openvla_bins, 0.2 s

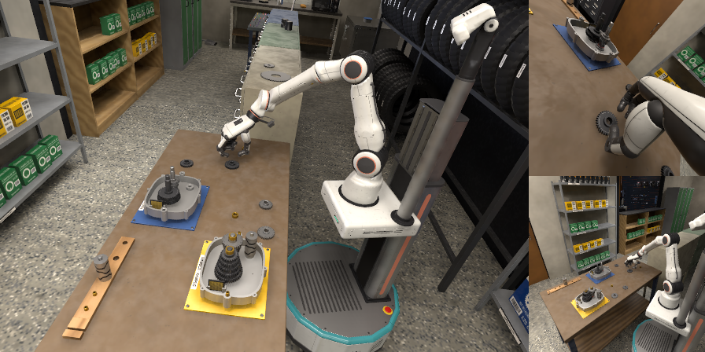R -142 -87 1496, -14 83 55, -93 9 -36, 21, tips 24 36 155, 24 96 157, 9 61 105, -14 58 93, -30 56 85. Base. Camera 839, 10 -82 -57

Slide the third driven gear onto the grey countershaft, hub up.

122 140 135 128 128 128 40 128 128 128 128 128 128 128 128 128 128 128 128 128 128 128 128 128 128
